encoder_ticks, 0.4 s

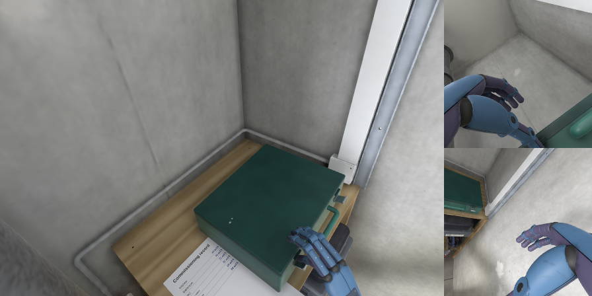R joints 157 15 -90 72 116 -105 60, 437 49 528, 0 0 -100, 100 0 0, 116, tips 15 -27 139, 23 111 142, 6 111 142, -11 111 137. L joints 37 15 9 130 -18 -56 11, 689 473 129, 85 48 -22, -19 -10 -98, 74, tips 15 3 142, 23 -86 142, 6 -86 142, -10 -87 137. Torso joints 428. Camera 412 611 656, 79 3 -62, -5 -99 -11
3838,2224,1018,2873,3365,851,2735,116,15,-27,139,23,111,142,6,111,142,-11,111,137,2463,2216,2148,3529,1839,1413,2170,74,15,3,142,23,-86,142,6,-86,142,-10,-87,137,428

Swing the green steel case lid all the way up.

3837,2224,1018,2873,3364,851,2735,116,15,-27,139,23,111,142,6,111,142,-11,111,137,2418,2203,2161,3524,1794,1572,2206,74,14,4,141,23,-86,142,6,-86,142,-10,-87,137,429
